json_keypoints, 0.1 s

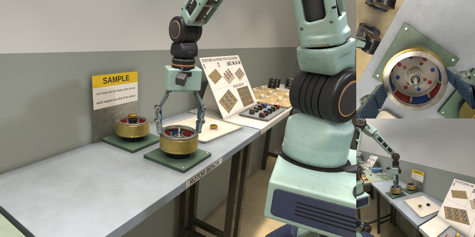R 388 -48 94, 4 -4 -100, 79 62 0, 106. Base. Camera 61 640 358, 42 -86 -29, -89 -45 4
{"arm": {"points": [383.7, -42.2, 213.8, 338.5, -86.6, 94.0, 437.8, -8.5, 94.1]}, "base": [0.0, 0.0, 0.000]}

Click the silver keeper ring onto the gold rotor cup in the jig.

{"arm": {"points": [386.1, -45.3, 211.3, 341.5, -84.3, 91.2, 434.8, -10.9, 91.4]}, "base": [0.0, -0.1, 0.000]}
